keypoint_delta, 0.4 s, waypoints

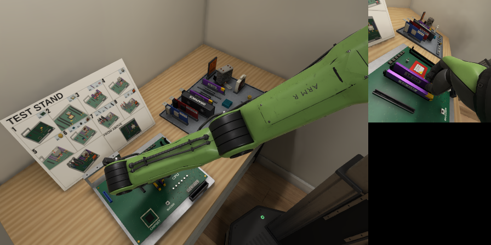R -88 671 308, 2 100 2, 71 -3 70, 0, tips 15 39 123, 24 55 125, 6 55 125, -10 43 56. Base. Camera 730, 0 78 63, 100 0 0

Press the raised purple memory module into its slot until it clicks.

R498502501503500501497500495t500505498i499498499m500498499r500499501 B500500500
